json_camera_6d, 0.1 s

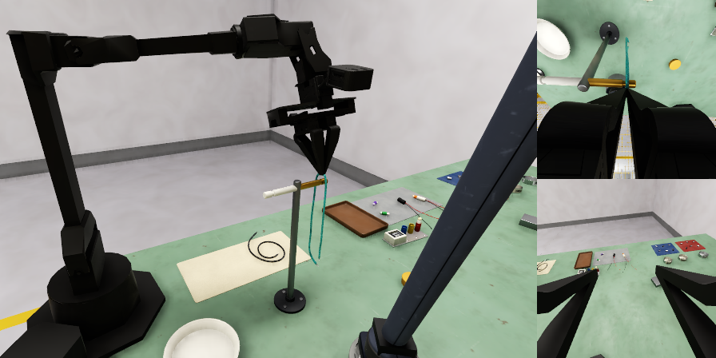R 685 -70 501, -38 3 92, 91 -14 38, 66. L 87 -18 501, 19 98 11, 85 -22 47, 1. Camera 439, 2 -92 -39
{"right": {"position": [0.685, -0.070, 0.501], "rotation": [-0.137, -0.990, -0.024, 0.913, -0.136, 0.384], "gripper": 0.066}, "left": {"position": [0.087, -0.018, 0.501], "rotation": [-0.485, -0.007, 0.875, 0.854, -0.220, 0.471], "gripper": 0.001}}

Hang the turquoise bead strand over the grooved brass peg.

{"right": {"position": [0.684, -0.070, 0.502], "rotation": [-0.137, -0.990, -0.024, 0.913, -0.135, 0.385], "gripper": 0.066}, "left": {"position": [0.088, -0.019, 0.501], "rotation": [-0.484, -0.007, 0.875, 0.854, -0.220, 0.471], "gripper": 0.001}}
